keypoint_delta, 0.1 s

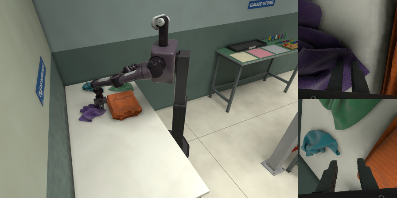R -319 935 1544, -54 77 35, 64 64 -43, 33. L -472 1102 1335, -1 100 0, 95 1 32, 12. Base. Camera 1921, -2 60 80, 100 3 0

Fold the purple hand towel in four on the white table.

R500500500 L497502499498499497507499501 B500500500
